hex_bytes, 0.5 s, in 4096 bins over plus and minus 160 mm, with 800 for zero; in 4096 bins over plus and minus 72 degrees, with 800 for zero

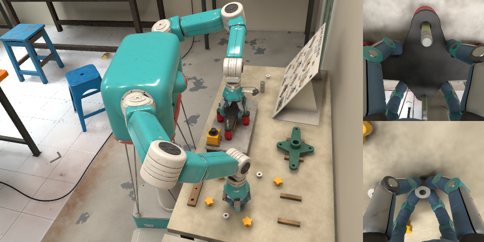R 72 969 648, -1 100 -1, 100 1 -4, 14, tips 0 -14 123, 12 0 123, 0 13 123, -15 0 122. L 108 877 1036, -1 100 0, 47 1 -88, 72, tips 0 44 123, 40 0 123, 0 -42 123, -45 0 123. Base. Camera 983, -8 66 75, 99 13 0

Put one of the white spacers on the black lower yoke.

9177EF6A98027FF752FFF8008008008008008008007EE7F37F380080B7FB80680180080080067F8009C888EA9284095B80055697454884095B800800800
